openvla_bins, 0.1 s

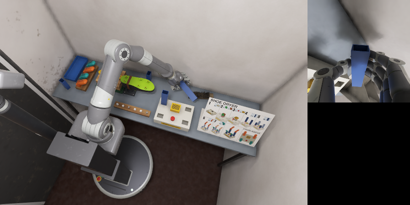R 217 -138 1425, 53 26 81, 72 -64 -26, 38, tips 0 -30 175, 30 32 178, 0 31 178, -30 30 178. Base. Camera 1368, -1 -44 -90

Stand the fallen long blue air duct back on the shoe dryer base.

130 126 114 143 134 129 38 128 128 128 128 128 128 128 128 128 128 128 128 128 128 128
